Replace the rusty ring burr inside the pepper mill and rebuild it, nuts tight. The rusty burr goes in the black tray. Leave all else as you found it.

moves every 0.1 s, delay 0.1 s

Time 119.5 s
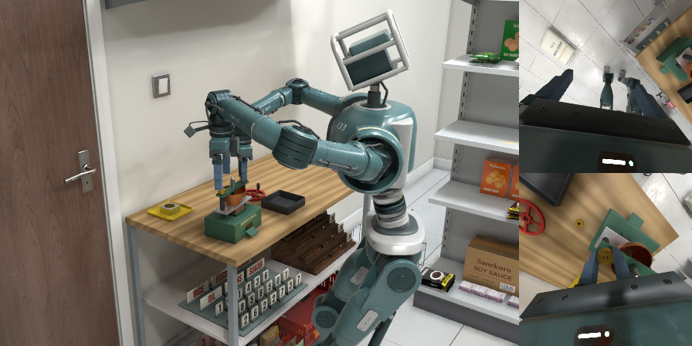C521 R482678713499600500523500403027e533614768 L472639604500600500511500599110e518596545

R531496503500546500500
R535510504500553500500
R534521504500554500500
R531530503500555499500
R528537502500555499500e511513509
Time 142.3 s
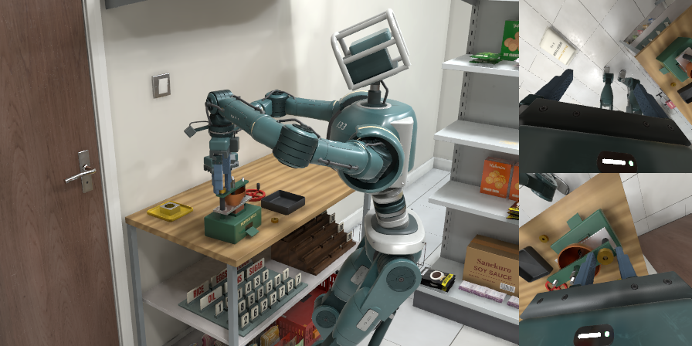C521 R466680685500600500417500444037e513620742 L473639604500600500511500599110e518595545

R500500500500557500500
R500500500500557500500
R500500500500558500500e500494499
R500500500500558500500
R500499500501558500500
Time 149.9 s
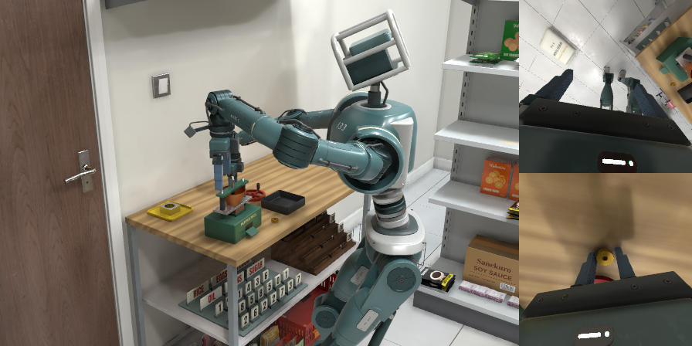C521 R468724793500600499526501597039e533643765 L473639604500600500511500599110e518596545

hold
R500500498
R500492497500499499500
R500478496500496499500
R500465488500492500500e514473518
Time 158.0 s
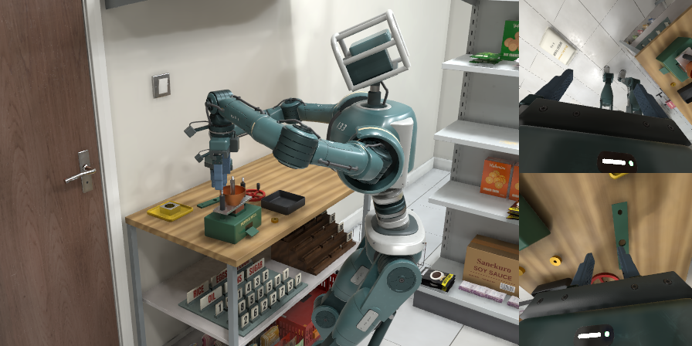C521 R458704752499600500425499566043e529632765 L473639604500600500511500599110e518596545

R524457460500495499500
R525459459500495499500
R525460458499494499500
R525462456499494499500
R526463456499494499500
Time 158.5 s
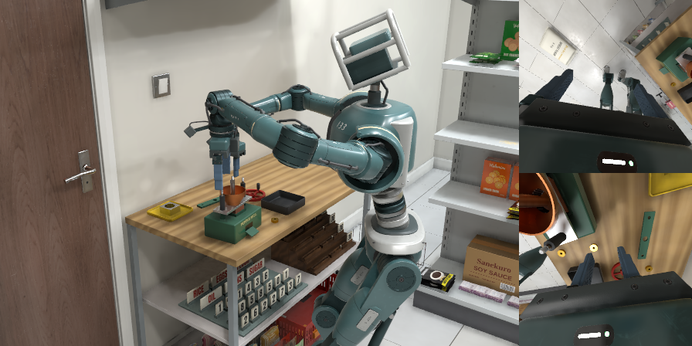C521 R472682731499600500418500557043e535621770 L473639604500600500511500599110e518596545

R524469458500494499500
R521479464500495500500
R515490474499497500500
R507497488
hold
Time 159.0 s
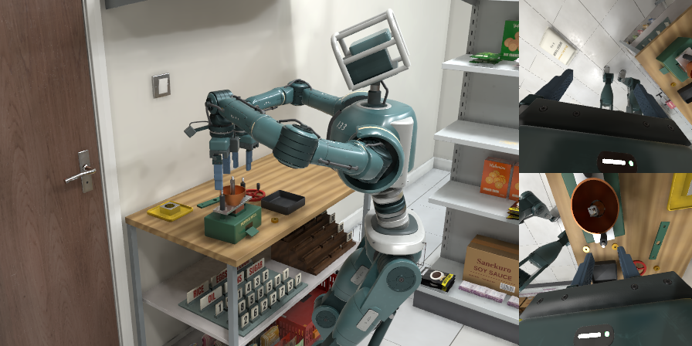C521 R482670714499600500414499550043e534616769 L473639604500600500511500599110e518596545

hold
R500514499e498501498
R500529499500499499500
R500536500
R500534500
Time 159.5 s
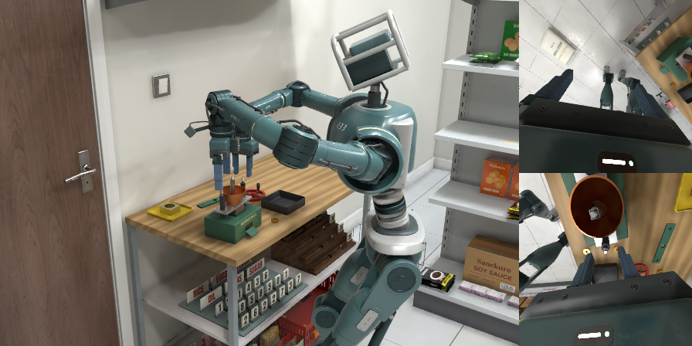C521 R482678713500600499413501550043e533617768 L473639604500600500511500599110e518596545

R501527500
R501518500
R500509500
R500503500
hold
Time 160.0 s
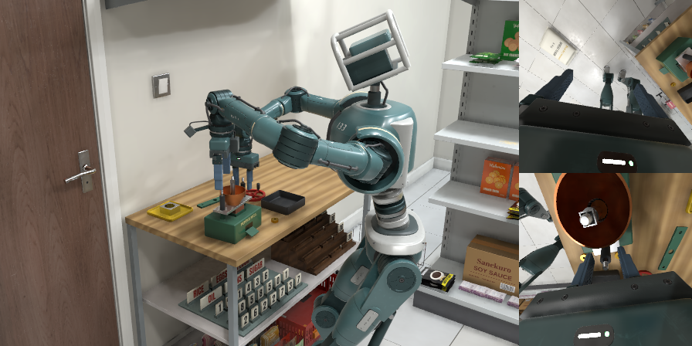C521 R482689713500600499413501550043e532622768 L473639604500600500511500599110e518596545

hold
R500500500500500500460
R500500500500500500460
R500500500500500500460
hold
hold
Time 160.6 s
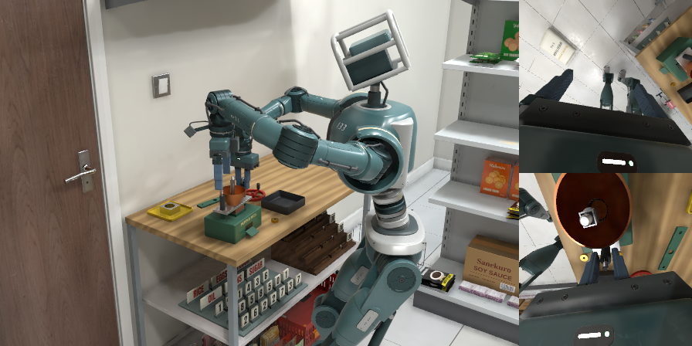C521 R482689713500600499413501550019e532622768 L473639604500600500511500599110e518596545

hold
R500492500
R500479500
R500468500
R499464500
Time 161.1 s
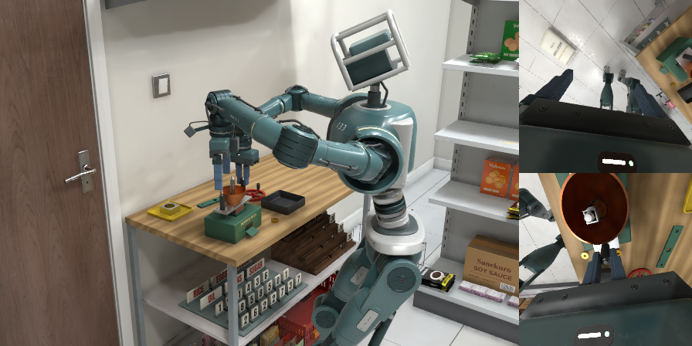C521 R482683713500600499413500550017e532621768 L473639604500600500511500599110e518596545

R500465500500501500500
R501466501500503500500
R506476505500507500500
R514493512500512500500
R522515520501517500500
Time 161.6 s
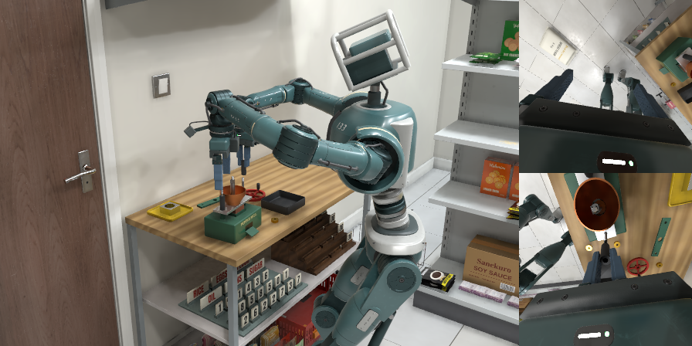C521 R484668715500600499417500556017e534614769 L473639604500600500511500599110e518596545

R527533524500522500500e529509520
R528547524500525499500
R526553521500526500500
R521557518500524500500
R517559514500523500500
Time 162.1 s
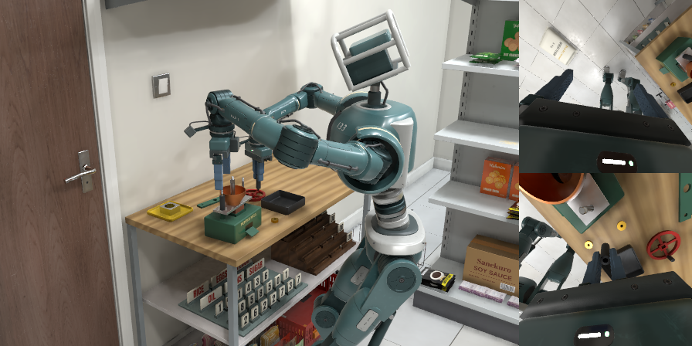C521 R497688726500600500447500585017e548621778 L473639604500600500511500599110e518596545

R513556510500520500500
R508549506500516500500
R504538503500511500500
R501525501
R499513500e496502498
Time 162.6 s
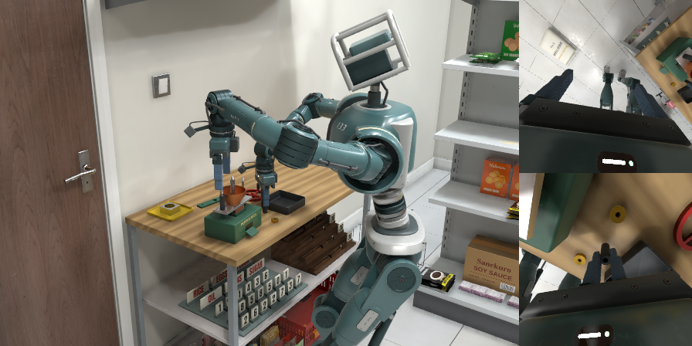C521 R502714730500600499474501597017e551631780 L473639604500600500511500599110e518596545

R500505500
hold
R500501500
hold
R500501500500500500525
hold
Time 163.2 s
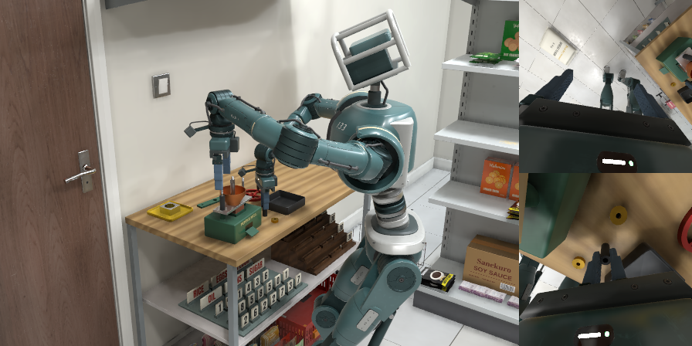C521 R502716730500600499474501597017e550631779 L473639604500600500511500599110e518596545

hold
hold
hold
hold
R500492500
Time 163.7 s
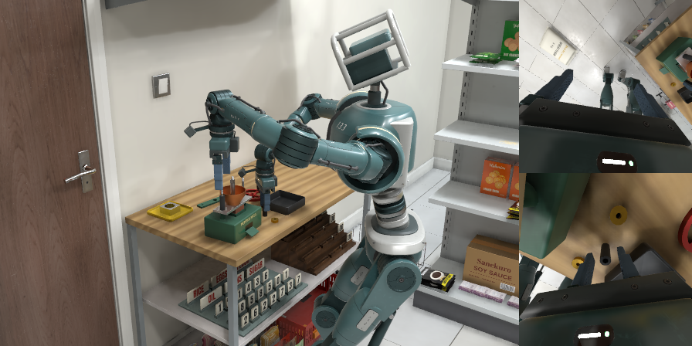C521 R502716730500600499474501597042e550631779 L473639604500600500511500599110e518596545

R499478500500499500500
R498462498500495500500
R496450495500491500500
R492445490500488500500
R487445485500487500500e488479495 Le500500500
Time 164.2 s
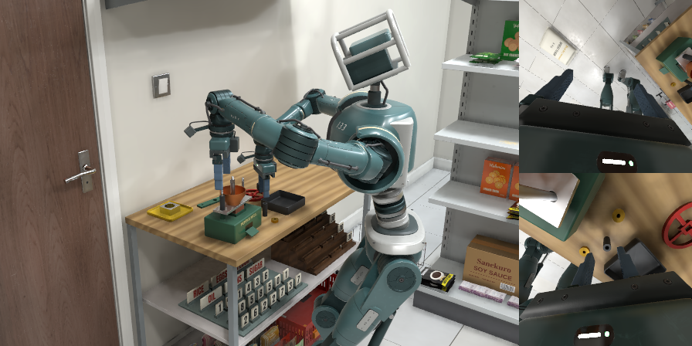C521 R501699729499600499466500594042e552627780 L473639604500600500511500599110e518596545

R482450479500486500500
R478453473501485500500
R474460466500484499500
R470467462500483499500
R466474459500483500500
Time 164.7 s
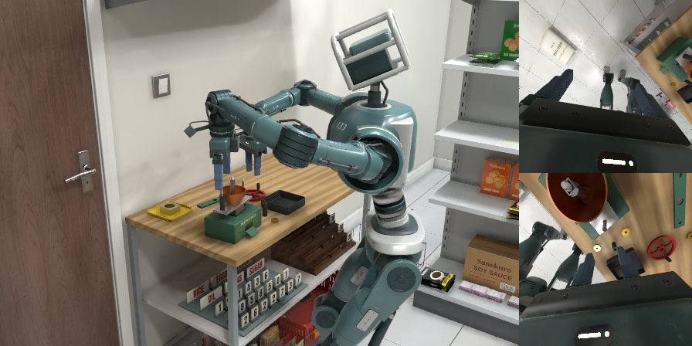C521 R490674715500600500441500581042e540617774 L473639604500600500511500599110e518596545

R464480456500483501500
R464488454500483500500e461491457
R464496454500482500500
R468503459500484501500
R474511468500487501500
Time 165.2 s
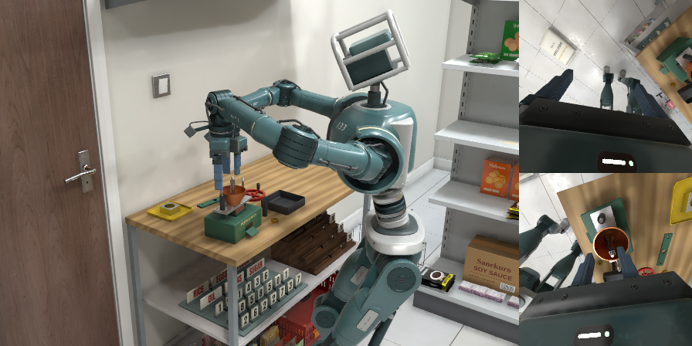C521 R472667692500600500419500558042e519612753 L473639604500600500511500599110e518596545

R484513481500492501500
R493508492
R498502498499499500500
hold
R500500501
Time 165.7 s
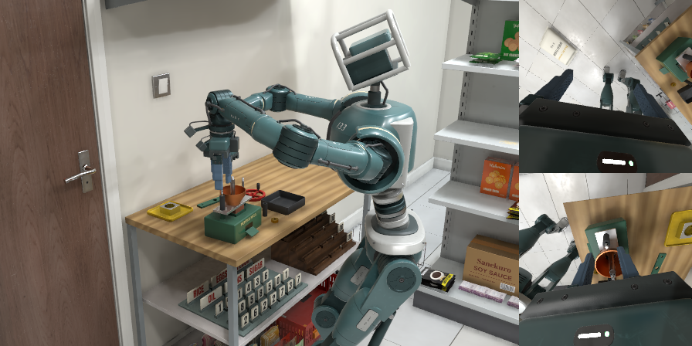C521 R466670684500600500413500550042e513615742 L473639604500600500511500599110e518596545

hold
hold
R500514501
R500528502500500501500
R500536502
R500534501
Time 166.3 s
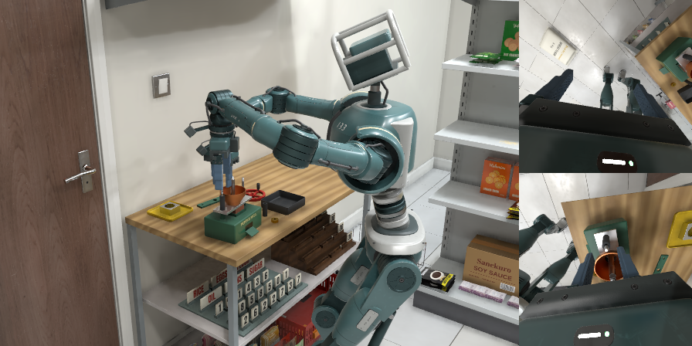C521 R466676685500600500413500550042e513617743 L473639604500600500511500599110e518596545

R500527500
R500518500
R500509500
hold
hold
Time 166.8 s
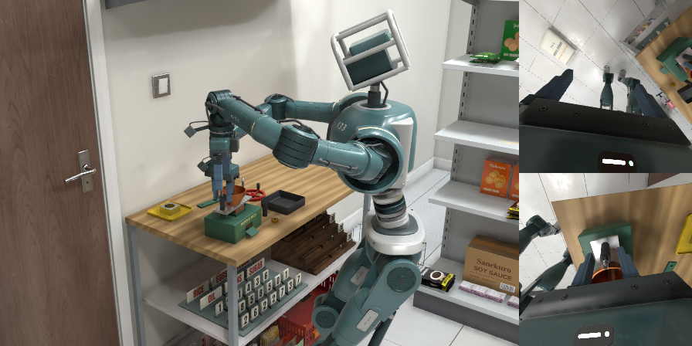C521 R466688685499600499413500550042e513623743 L473639604500600500511500599110e518596545

R500500500500500500460
R500500500500500500460
R500500500500500500460
hold
hold
hold
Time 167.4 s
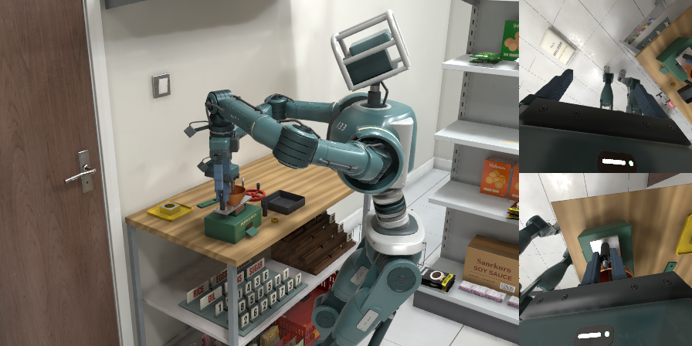C521 R466688685499600499413500550018e513623743 L473639604500600500511500599110e518596545

R500498500
R500486500
R499472500
R499465499
R500465500
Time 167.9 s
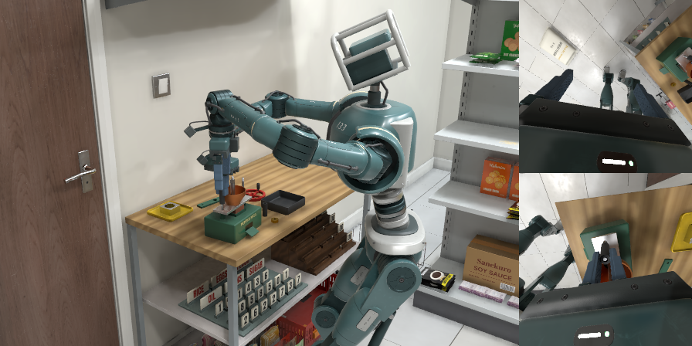C521 R466681685499600499413500550017e513621743 L473639604500600500511500599110e518596545

R502464500500498500500
R506466502500494500500
R521474508500484499500
R537485515500475499500e518490528
R549502520500469500500
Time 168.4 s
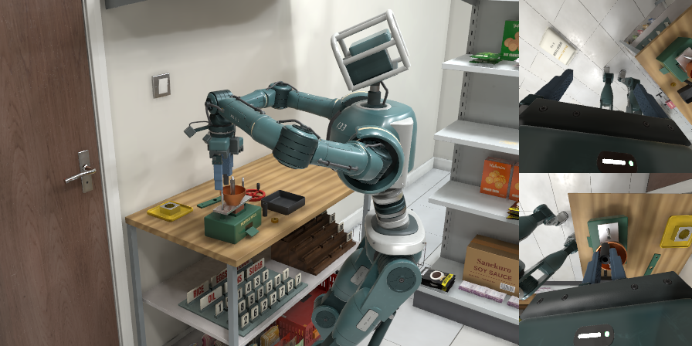C521 R472665687500600499406500535017e515613746 L473639604500600500511500599110e518596545

R553517521500466500500
R551532520500465499500
R546541517500466499500
R539550515500468499500
R532554512500470499500
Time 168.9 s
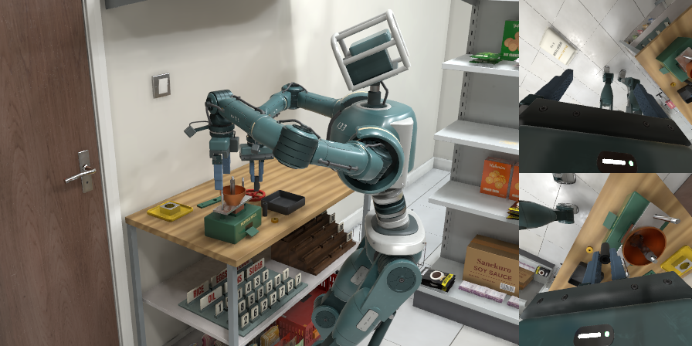C521 R497678697499600499403499475017e528618764 L473639604500600500511500599110e518596545

R524558509500472499500e510525508
R517560506500474500500e505522503
R510556504500477501500
R506549502500482500500
R502535501500490500500
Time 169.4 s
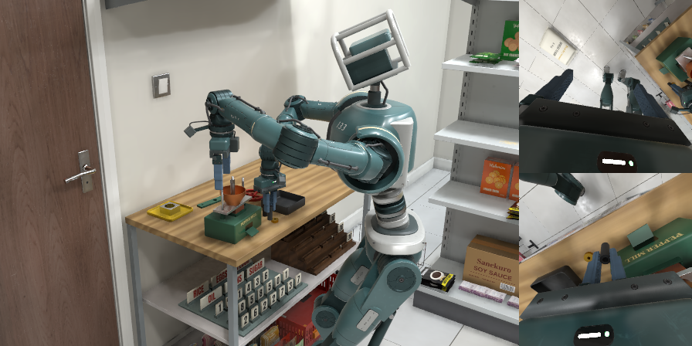C521 R506708701500600500425500434017e533630768 L473639604500600500511500599110e518596545

R500521500
R500509500
R500502500500500500500
hold
hold
R500501500500500500540
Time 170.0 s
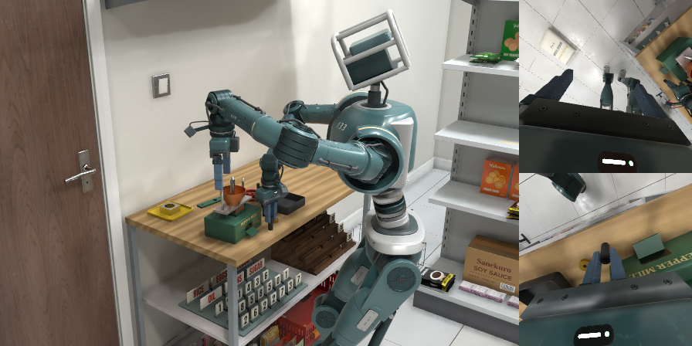C521 R507716701500600500429500430017e532635767 L473639604500600500511500599110e518596545

R500500500500500500540
R500499500500501500540
R500496500500501500540
R500485500500502500540
R499473500500505500540
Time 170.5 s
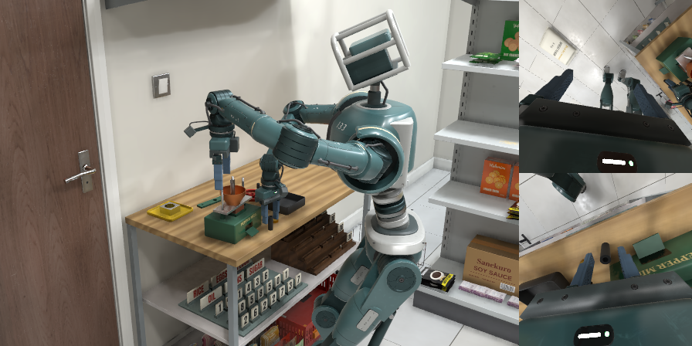C521 R507716701500600500429500430048e532635767 L473639604500600500511500599110e518596545

R498459500500512500540
R497450499500519500540
R494444499500524500534
R490444500500526499500e499473500 Le500500500
R485445499500528499500
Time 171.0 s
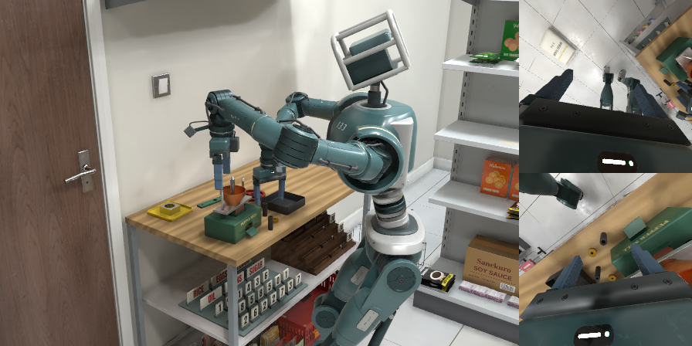C521 R505694701499600499413499450093e534626769 L473639604500600500511500599110e518596545

R479448498500529500500
R470453498500531500500
R462461498501533500500
R454476497501536500500
R450493497500537500500e479492477
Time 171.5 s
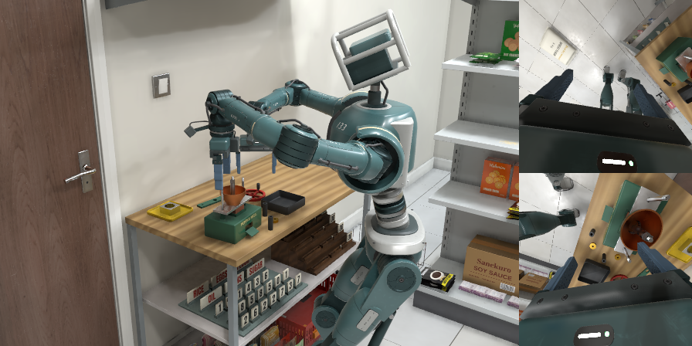C521 R493668700500600500400500503109e530614765 L473639604500600500511500599110e518596545

R458510498500532500500
R470519499500524501500
R485516500500513501500
R495507500
hold
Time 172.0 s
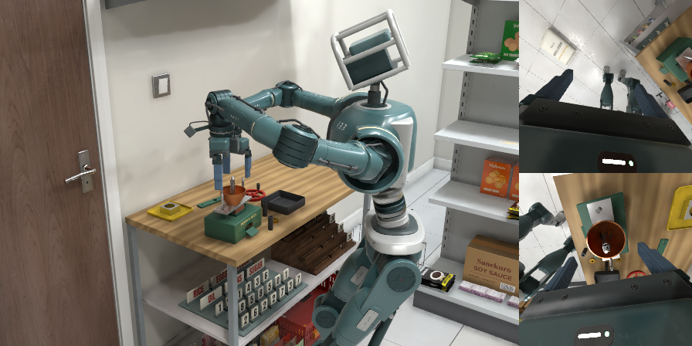C521 R474670699500600499414501550109e522614757 L473639604500600500511500599110e518596545

hold
R500500501500500500500
hold
R500508500
R501521499
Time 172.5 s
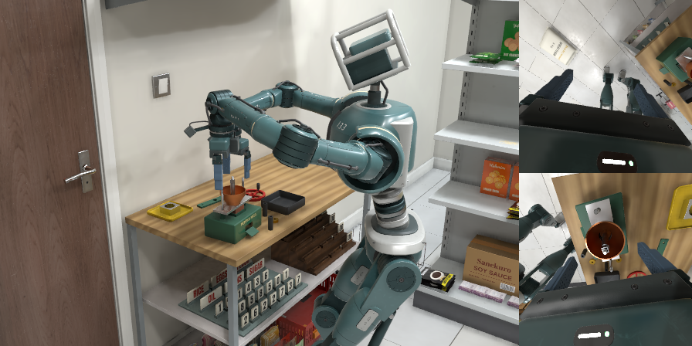C521 R474670699500600499414500551109e522615757 L473639604500600500511500599110e518596545

R501532499
R501534500
R500529500
R500522500
R500513500
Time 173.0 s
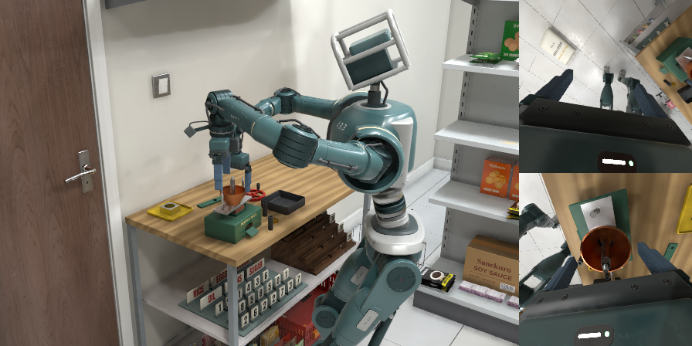C521 R474685699500600499414500551109e521621757 L473639604500600500511500599110e518596545

hold
R500501500
hold
hold
R500500500500500500460
R500500500500500500460
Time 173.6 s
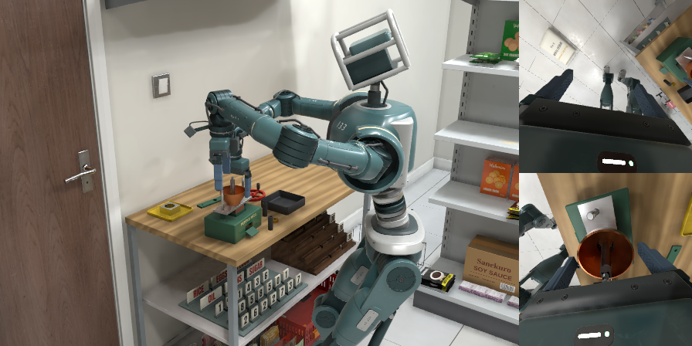C521 R474688699500600499414500551109e521623756 L473639604500600500511500599110e518596545

R500500500500500500460
R500500500500500500460
R500500500500500500490
R500500500500500500490
R500492500500500500490
R500479500
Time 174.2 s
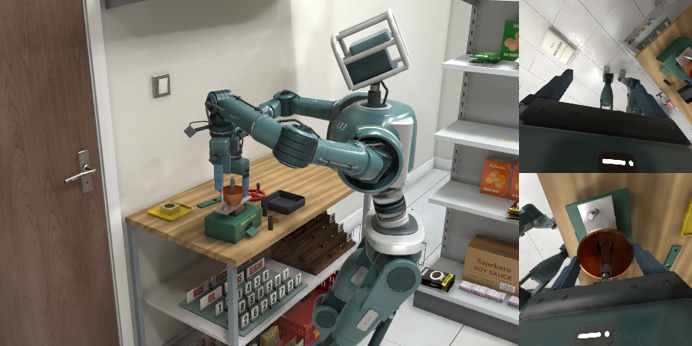C521 R474688699500600499414500551091e521623756 L473639604500600500511500599110e518596545

R499468500
R499464500
R500465500
R500465500
R500465501
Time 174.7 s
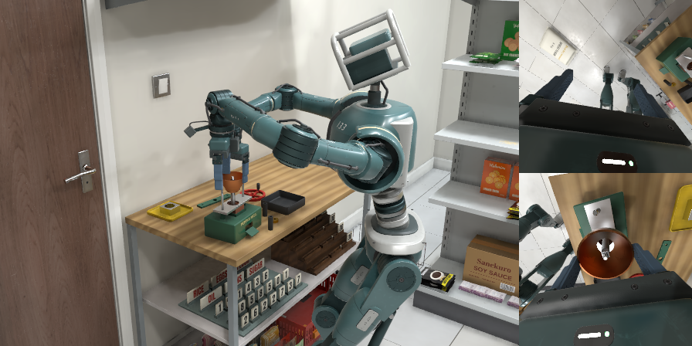C521 R474673699500600499414500551091e522616757 L473639604500600500511500599110e518596545

R500465501e502481498
R503471507
R508481519
R514494535
R520507547
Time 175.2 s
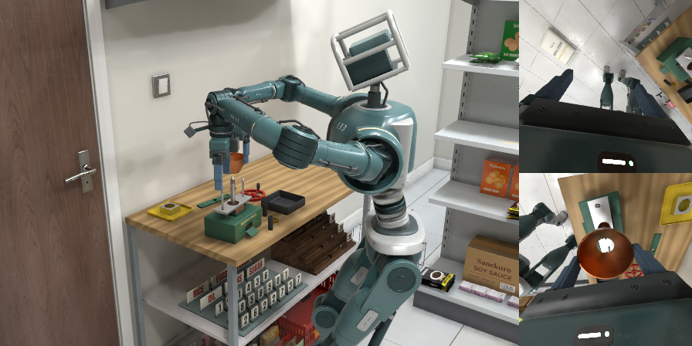C521 R476658703499600499414500551091e525609759 L473639604500600500511500599110e518596545

R522516553
R523521554
R523524554
R523526553
R522527552
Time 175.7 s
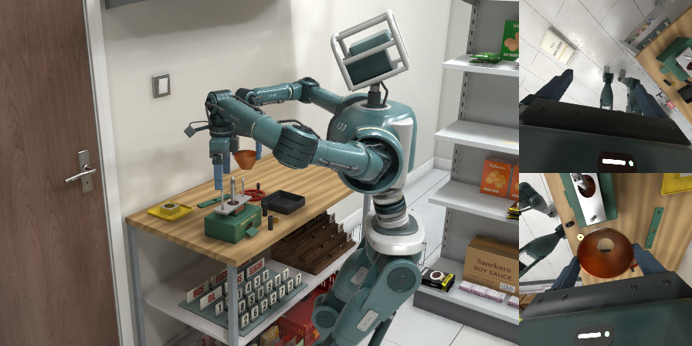C521 R487666730499600499414500551091e545616777 L473639604500600500511500599110e518596545

R522528551e541510516
R522528550e541507513
R522529550
R522530551
R521530550
